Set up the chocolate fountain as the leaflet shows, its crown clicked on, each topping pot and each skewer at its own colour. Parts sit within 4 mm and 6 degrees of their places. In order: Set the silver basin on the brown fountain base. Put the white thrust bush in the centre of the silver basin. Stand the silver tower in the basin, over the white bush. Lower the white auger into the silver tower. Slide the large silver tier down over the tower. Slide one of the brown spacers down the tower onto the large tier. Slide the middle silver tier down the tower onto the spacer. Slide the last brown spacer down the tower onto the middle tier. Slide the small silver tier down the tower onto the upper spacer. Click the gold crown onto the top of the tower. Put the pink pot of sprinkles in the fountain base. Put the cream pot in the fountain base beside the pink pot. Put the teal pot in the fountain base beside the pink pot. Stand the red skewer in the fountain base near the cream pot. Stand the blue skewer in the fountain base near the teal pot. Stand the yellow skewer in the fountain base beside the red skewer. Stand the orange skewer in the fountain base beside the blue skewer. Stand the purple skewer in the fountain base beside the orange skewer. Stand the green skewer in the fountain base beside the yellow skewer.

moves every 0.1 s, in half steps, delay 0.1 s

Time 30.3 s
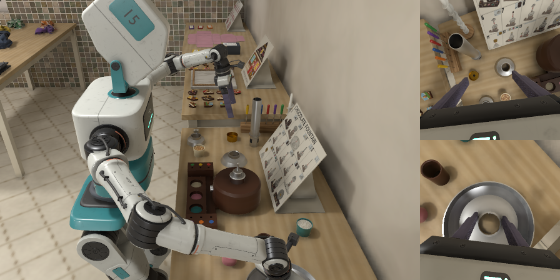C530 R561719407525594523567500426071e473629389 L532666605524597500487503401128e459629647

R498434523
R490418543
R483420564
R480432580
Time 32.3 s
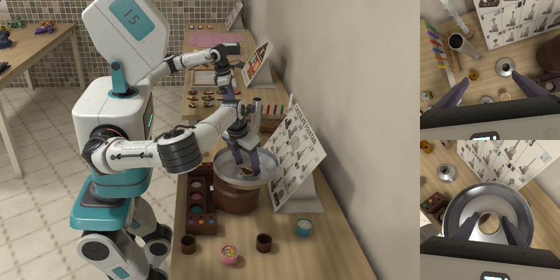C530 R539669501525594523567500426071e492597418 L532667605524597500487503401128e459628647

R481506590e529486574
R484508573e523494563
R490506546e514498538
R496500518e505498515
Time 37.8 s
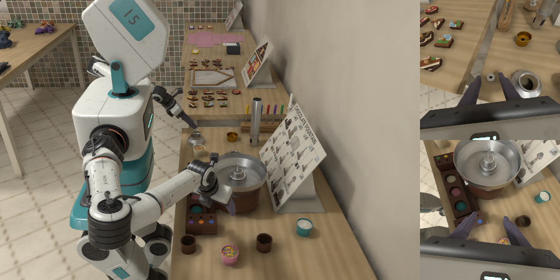C530 R516692470524587544588500452079e455621381 L485712653559577524538500408052e378626634

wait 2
L509508503
L517516505
L517524505
L513530507
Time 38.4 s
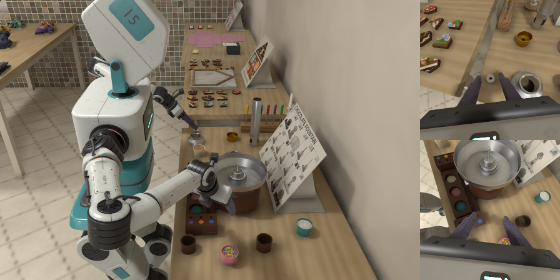C530 R516692470524587544588500452079e455621381 L487714654559577524538500408052e381629636

L510526504
L507520504
L504510501
hold
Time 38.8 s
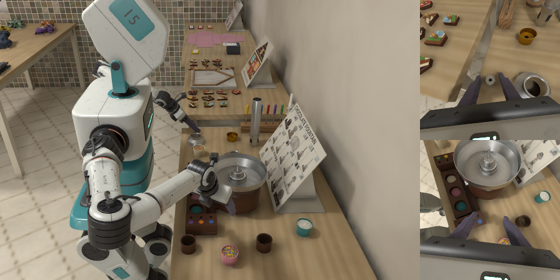C530 R516692470524587544588500452079e455621381 L490719655559577524538500408052e383633637

hold
L500500500500500500460
L500502500500500500460
L500500500500500500460
L500500500500500500460
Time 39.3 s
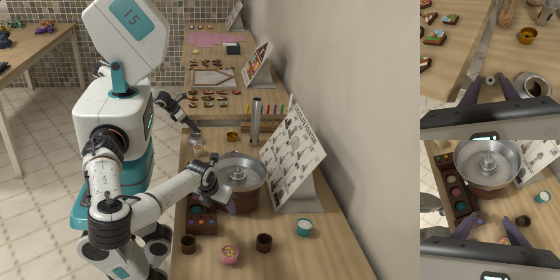C530 R516692470524587544588500452079e455621381 L490720655559577524538500408029e383633637

hold
hold
hold
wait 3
L501484499500502500500
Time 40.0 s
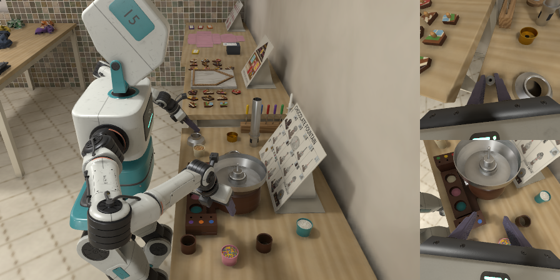C530 R516692470524587544588500452079e455621381 L490720655559577524538500408026e383633637

L508468491500504500500
L527458465500512500500
L549452439500522500500
L560452425500528500500
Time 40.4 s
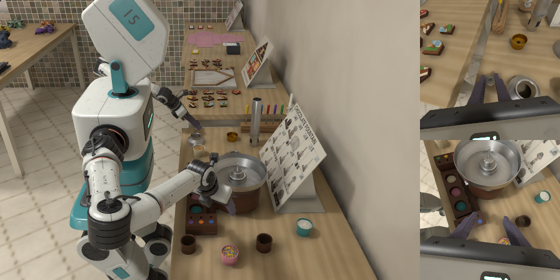C530 R516692470524587544588500452079e455621381 L496711647561577519529500404026e386628640

L561456420500530500500
L558456418500530500500
L558456415500530500500
L557458413499530499500
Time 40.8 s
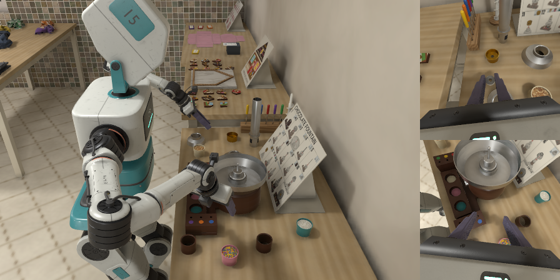C530 R516692470524587544588500452079e455621381 L509701629564577504506501400026e397625646

L555460412499530499500
L550460409500530500500
L547460407500532500500
L543460405499532499500
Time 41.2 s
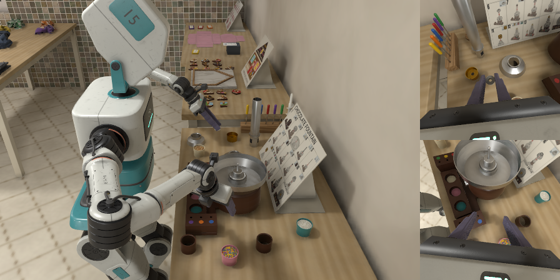C530 R516692470524587544588500452079e455621381 L520692608563577489483500402026e412627651

L538460404499530499500
L534460403500530500500
L530462399500532500500
L523464397499532499500
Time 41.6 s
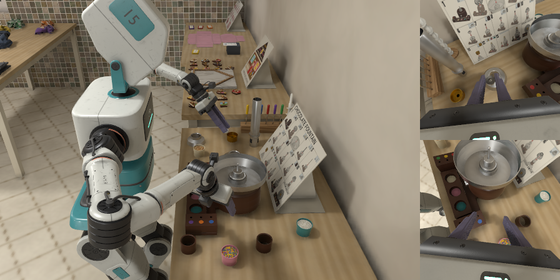C530 R516692470524587544588500452079e455621381 L527683586558577474460500409026e431628653

L518466396499532499500
L514466395499532499500e592496487
Re499496499 L511470395500532500500e593488480
L508474392500532500500e593486472
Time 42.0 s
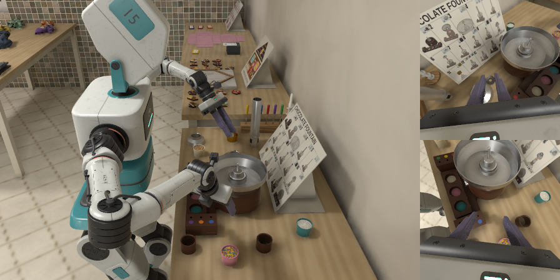C530 R516692470524587544588500452079e455621381 L530675563550577461438500421026e452628650

L507476394500532500500
L505480392499534499500
L505484389499534499500
L507490391499532499500
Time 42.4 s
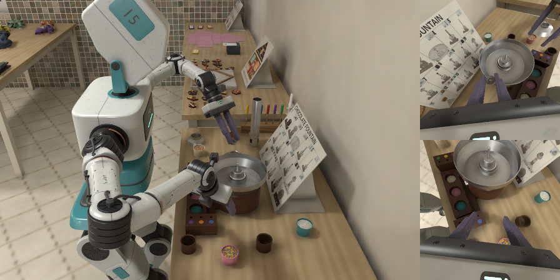C530 R516692470524587543588500452079e455621381 L531671538539577449420500440026e473626640

L510496394499532499500
L511504406499530499500e566502441
L513506425500524500500e552498448
L510506454500514500500
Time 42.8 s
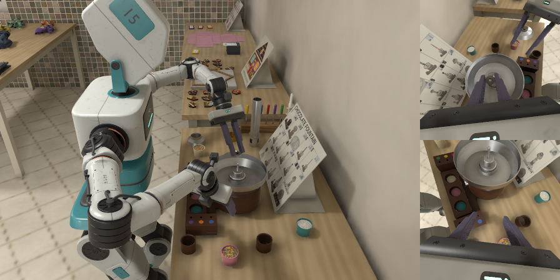C530 R516692470524587544588500452079e455621381 L534671517526577442409500459026e488626626

L505502480499506499500
L504500496
hold
L500500500
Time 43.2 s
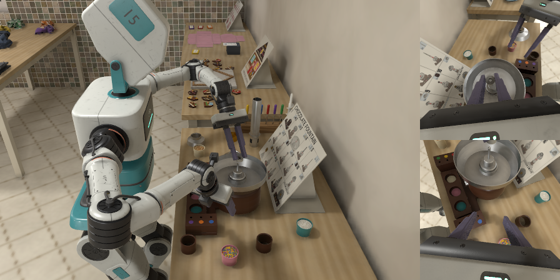C530 R516692470524587544588500452079e455621381 L534672515525577441408501462026e490626624

hold
hold
hold
L496508499
L493516499500500503500
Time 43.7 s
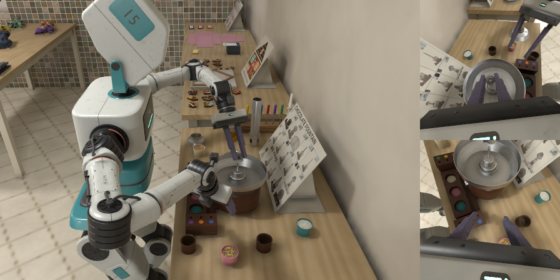C530 R516692470524587544588500452079e455621381 L534673514525577441408501462026e490627624

L494520500
L497522500
L499526499
L500530500
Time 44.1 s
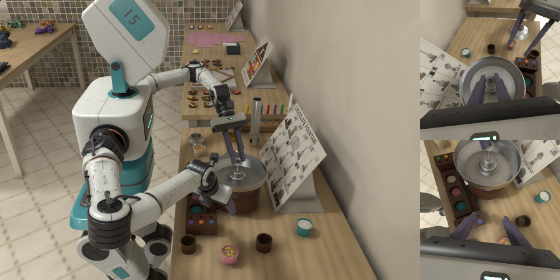C530 R516692470524587544588500452079e455621381 L533678514524577441408500462026e490629624

L500530500
L500528500
L500520500
L500512500
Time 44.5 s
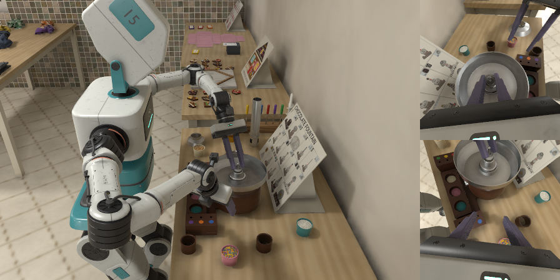C530 R516692470524587544588500452079e455621381 L533683514524577441408500462026e490632624

hold
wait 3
L500502500500500500520
hold
hold
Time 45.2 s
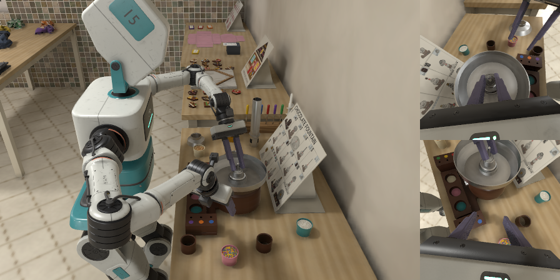C530 R516692470524587544588500452079e455621381 L533684514524577441408500462032e489632624

hold
hold
hold
L499490504
L497476509
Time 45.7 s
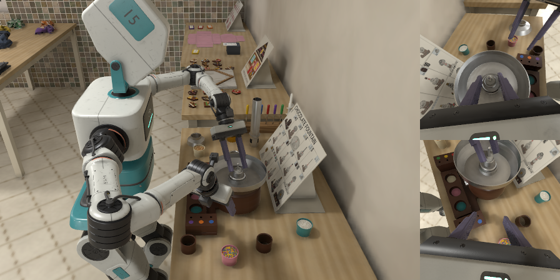C530 R516692470524587544588500452079e455621381 L533684514524577441408500462046e489632625

L493456516
L489438526
L491434547499496499522
L494446574496492499500e442478553
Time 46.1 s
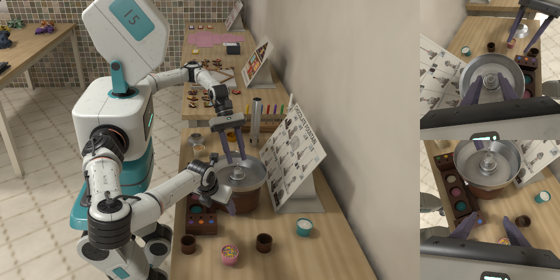C530 R516692470524587544588500452079e455621381 L532673519525577441408500461046e485627630

L496462592494490497500e423488564
L497472599494488497500
L500480602496488499500
L500486602496488499500
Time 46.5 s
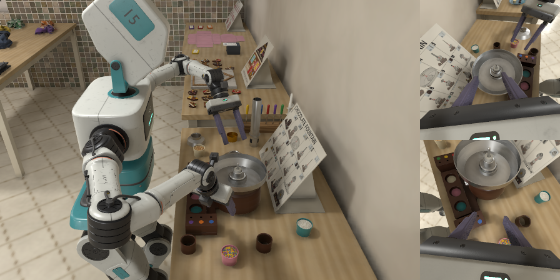C530 R516692470524587544588500452079e455621381 L531665540532573440412500453068e466626644

L499486603494488497500
L497486605494488497500
L497488605494488497500
L496490603497488497500
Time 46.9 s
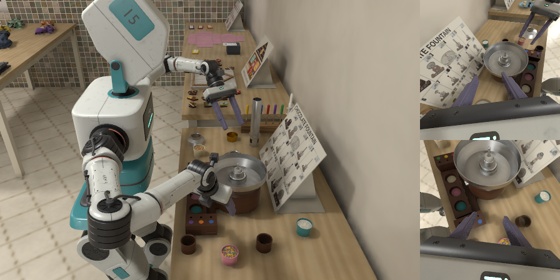C530 R516692470524587544588500452079e455621381 L531661563539570440417500445068e445628651

L496492603497488497500
L496496603496488496500
L499500603496486496500
L503502605496486496500
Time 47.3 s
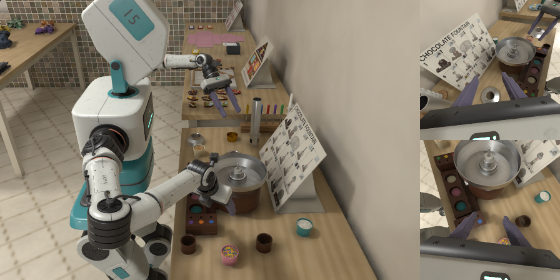C530 R516692470524587544588500452079e455621381 L530660587547566442422500437068e427627653

L509506604496488496500e460502498
L516512603496488496500e476506499
L524514603496486496500e489504500
L528518601496486496500e500502503
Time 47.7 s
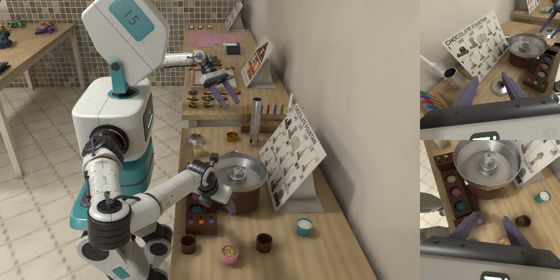C530 R516692470524587544588500452079e455621381 L533662610555562444429500430068e421627652

L537526592496486496500
L549536582497486494500
L558546552498488496500
L561552505500492497500
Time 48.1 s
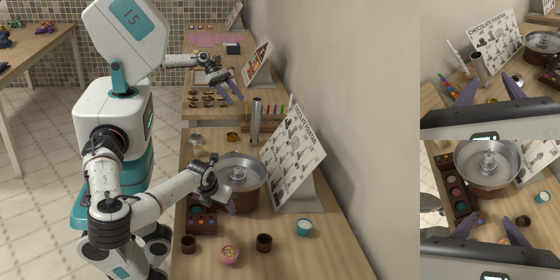C530 R516692470524587544588500452079e455621381 L542668630562558448436500423068e428628653

L555546477500494497500
L540532475
L522520482
L508508491
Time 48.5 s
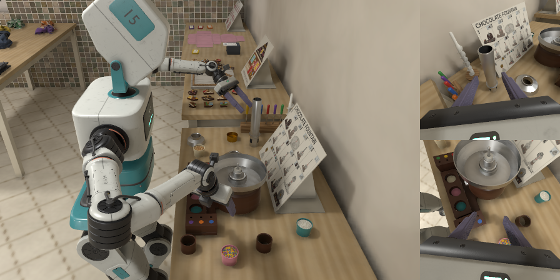C530 R516692470524587544588500452079e455621381 L553677626565557449438500421068e435629653

hold
hold
hold
hold
L508506494
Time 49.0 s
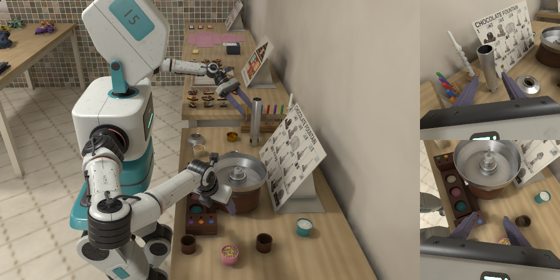C530 R516692470524587544588500452079e455621381 L553677626565557450439500421068e435629653

L517512488
L526520481
L532526478
L530526476
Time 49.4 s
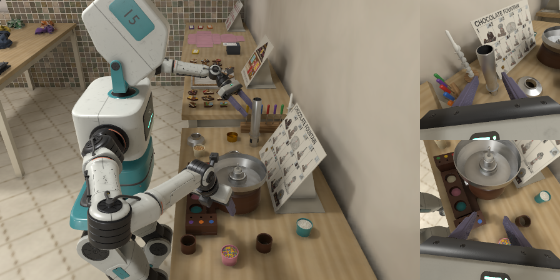C530 R516692470524587544588500452079e455621381 L558681622565557450439500421068e441631652

L525520482
L518516487
L515514490
hold
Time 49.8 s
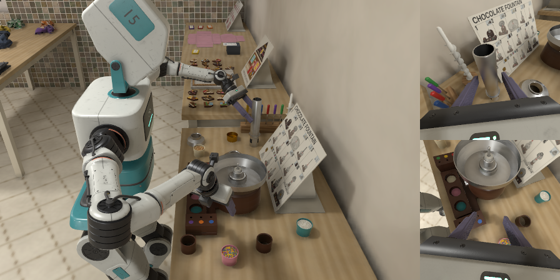C530 R516692470524587544588500452079e455621381 L563685618565557450439500421068e446632651

hold
L499500501500500500460
L500500500500500500460
L500500500500500500460
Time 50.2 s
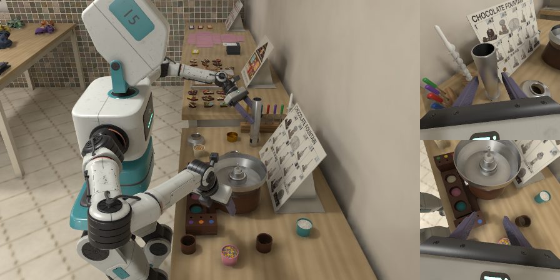C530 R516692470524587544588500452079e455621381 L563686618565557450439500421068e446632651

L500500500500500500460
L500498500500500500460
L500498500500500500490
L500498500500500500490
L500498500500500500490
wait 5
